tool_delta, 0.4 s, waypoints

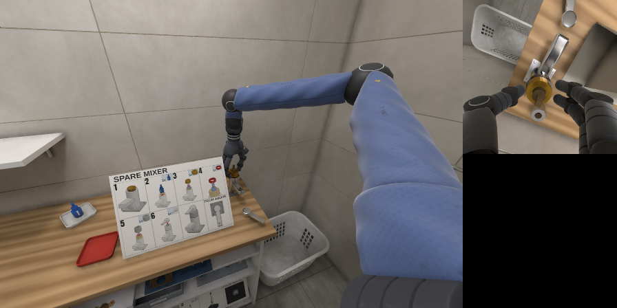R 9 483 709, -1 100 1, -74 0 -67, 55, tips 0 -40 176, 15 38 178, -15 38 178. Base. Camera 616, 0 48 88, 100 0 0

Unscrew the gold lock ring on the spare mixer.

R501499500500500553479t500512500i500488500m500489500 B500500500
